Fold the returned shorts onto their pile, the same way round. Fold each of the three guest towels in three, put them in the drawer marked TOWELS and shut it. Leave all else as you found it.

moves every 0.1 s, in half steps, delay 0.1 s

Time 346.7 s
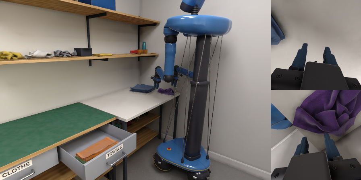C515 R623622758494599512457486589042e679575690 L564622729494599512544514411042e582575643

hold
hold
hold
hold
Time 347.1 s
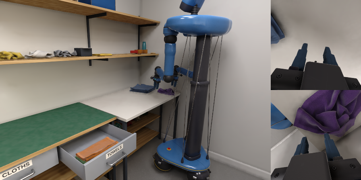C515 R622622756494599513457486589042e679575690 L563622728494599513544514411042e581575643

R499504498498516501494 L505498516504506500494 B500500500
R498504494498530501500 L510496527510512501500
R498504489498534501500 L512494530512514500500
R498504489498536501500 L511494528512514500500
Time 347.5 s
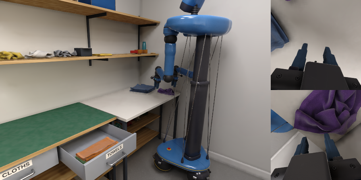C515 R622623756495599512470487595042e678575690 L565622732495598517538518409042e581575643

R499506491498536501500 L512494530512514500500
R498506494497534502500 L513494532512514500500
R498506494497534502500 L513494532513514501500
R497506492498536501500 L513494532513512501500
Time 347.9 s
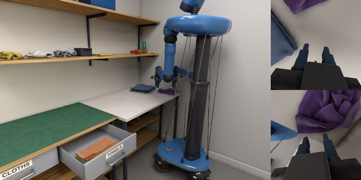C515 R622624754497599512497488599036e679575690 L567620739497596527528526408036e581575645

R498504489498536501500 L513494532512512500500
R499504491499534503500 L512494530512514500500
R497506492498534504500 L512494530512514500500
R497506492497536502500 L512494530512514500500
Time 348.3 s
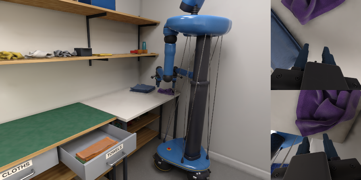C515 R621626752499599511525490596036e679575690 L570619746500594535519535408036e581575646

R497506492498536501500 L512494530512514500500
R499506491498534501500 L513492532512514500500
R499504491497534502500 L513492532513514501500
R497506492497534502500 L514494529513514501500
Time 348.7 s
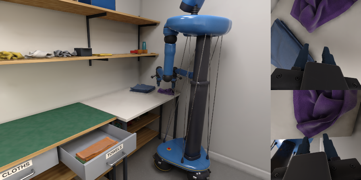C515 R621627750500600509550492586036e679575690 L573618753504590543509543410036e581575649

R498510494498536501500 L516500528512514500500
R501514494498536501500 L516504528512514500500
R502516496498534501500 L517506527512512500500
R501516497497534502500 L517506527512512500500
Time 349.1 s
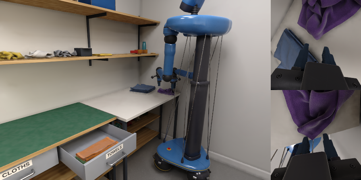C515 R621630749502600507572494569036e678575691 L577618759509586550499551414036e581574650

R500516496498536504500 L517506527512514500500
R501516494499536503500 L516506528512514500500
R501516494498534501500 L516508525512514500500
R500514496498534501500 L516508525512514500500
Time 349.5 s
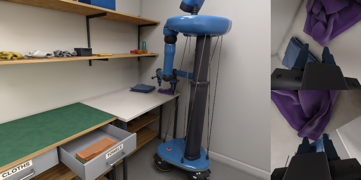C515 R621633748502600505588496547036e678575691 L580620766515581557491558419036e580574653

R500514496497536502500 L517506527513514501500
R501516494497534502500 L517504527513514501500
R501516497498534501500 L517506527512514500500
R501516497498534501500 L517506527512512500500
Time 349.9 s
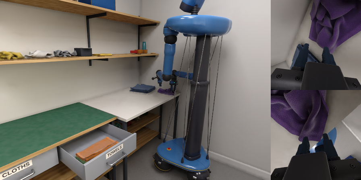C515 R621637747501600503597498522036e678575691 L584621772521576562482565426036e580574655

R500516496497536502500 L517506527512512500500
R501516494497536502500 L516506525512514500500
R501516494498534501500 L516506525512514500500
R500514496499532503500 L515504523512512500500
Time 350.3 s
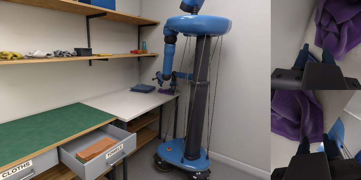C515 R621641746501600500600499495036e678575691 L588623778528570566475571435036e580573659

R501508497499520503500 L511502514507508500500
R502502499500506500500
hold
hold
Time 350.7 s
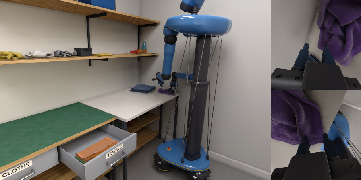C515 R621642746500600500598500482036e678575691 L590624780531567567472574439036e580573662

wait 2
L499500498
hold
R499500498
hold
R500500500
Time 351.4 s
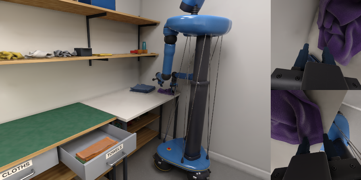C515 R621642746500600500599500483036e678575691 L590624780531567567472574439036e580573662

hold
R500506500
R502512499
R502514499
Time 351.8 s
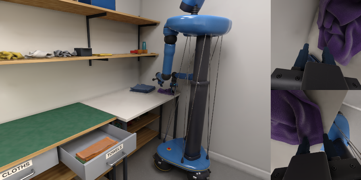C515 R621643746500600500599500483036e678575691 L590624780531567567472574439036e580573662

R502514499
R502514499
R502512499
R501508497
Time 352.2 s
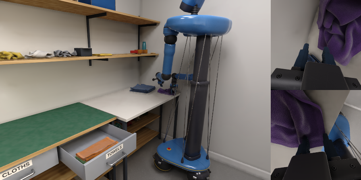C515 R621646746500600500599500483036e678575691 L590624780531567567472574439036e580573662

hold
hold
R502504499
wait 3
R502504499499500498495
hold
hold
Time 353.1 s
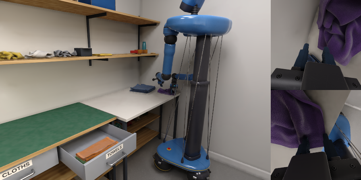C515 R621647746499600501598501483036e678575691 L590624780531567567472574439036e580573662

hold
R502504499499500498497
hold
R502504499499500498496
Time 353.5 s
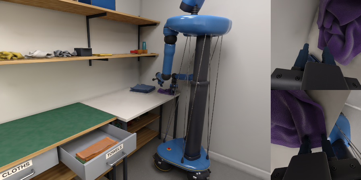C515 R621647746499600500598501483028e678575691 L590624780531567567472574439036e580573662

hold
R502504499499500498496
hold
R501506497499500498496
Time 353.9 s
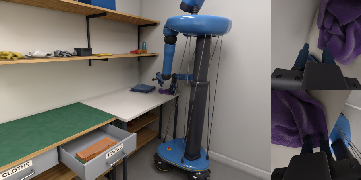C515 R621647746499600500599501483021e678575691 L590624780531567567472574439036e580573662

hold
R503504498500500500497
hold
R502506499499500498493
